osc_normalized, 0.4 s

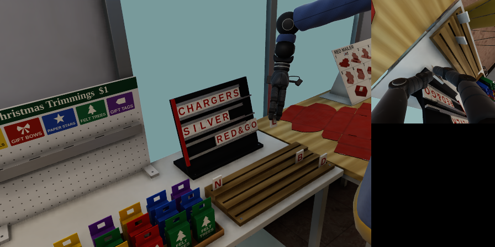R 654 -454 121, -14 42 -90, -53 74 42, 22, tips 0 -10 175, 15 8 176, -15 62 178. Camera 78 490 627, 69 -58 -43, -67 -74 -9

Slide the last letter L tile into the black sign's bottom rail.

[0.322, -0.145, -0.112, 0.052, 0.060, -0.013, 0.90, 0.000, 0.000, 0.000, 0.000, 0.000, 0.000, 0.000, 0.000, 0.000]
